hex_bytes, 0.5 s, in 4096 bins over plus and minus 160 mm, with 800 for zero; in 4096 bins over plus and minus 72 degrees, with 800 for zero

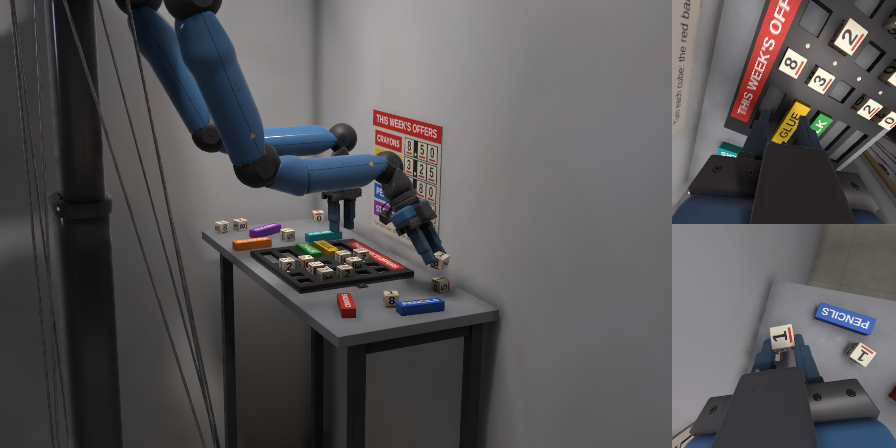R 221 570 1936, 47 83 -31, -64 8 -77, 29. L 18 578 2227, 0 100 0, -74 0 -68, 39. Base. Camera 663, 0 25 97, 100 -1 0

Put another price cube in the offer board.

53D6FA57583D4D693DBE62E77D67C07F8804413958800800800
